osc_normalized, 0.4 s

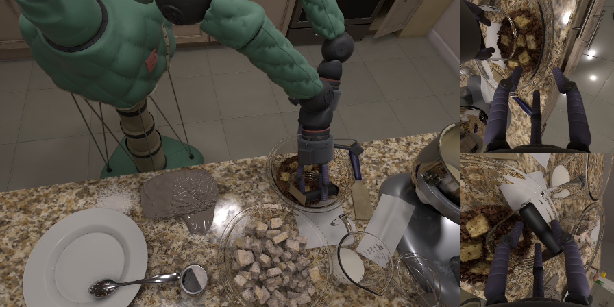R 734 -255 82, 36 -54 -76, 52 -56 65, 53. L 693 -93 78, 10 -57 -82, -90 30 -31, 58. Camera 570 -606 734, -10 50 -86, 94 32 7

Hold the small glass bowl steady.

[0.002, -0.009, -0.008, -0.001, 0.010, -0.008, 0.75, 0.003, -0.006, -0.004, 0.000, 0.000, 0.000, -0.14]
